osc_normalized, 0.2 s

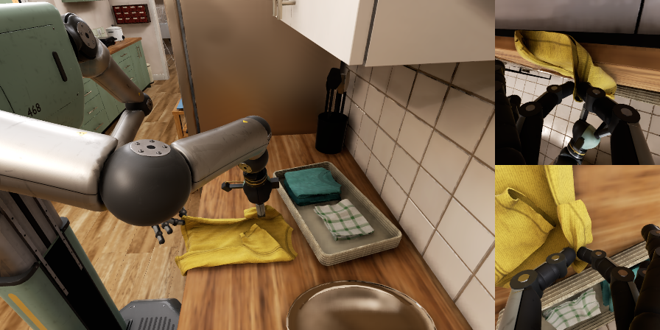R 560 62 984, 10 30 -95, -1 95 30, 0, tips 0 -11 145, 23 77 145, 0 6 148, -23 84 143. L 317 59 955, 75 -43 -50, 40 90 -16, 0, tips 0 9 146, 23 -85 142, 0 -9 148, -23 -78 145. Base. Camera 524 -529 1524, 0 84 -55, 100 -3 -4

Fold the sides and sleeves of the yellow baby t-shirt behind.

[-0.001, -0.022, 0.000, 0.021, 0.012, 0.014, 1.00, 0.000, 0.000, 0.000, 0.000, 0.000, 0.000, 0.000, 0.000, 0.000, 0.000, 0.000, 0.000, -0.002, -0.007, -0.003, 0.048, -0.027, -0.032, 1.00, 0.000, 0.000, 0.000, 0.000, 0.000, 0.000, 0.000, 0.000, 0.000, 0.000, 0.000, 0.000, 0.000, 0.000, 0.000]
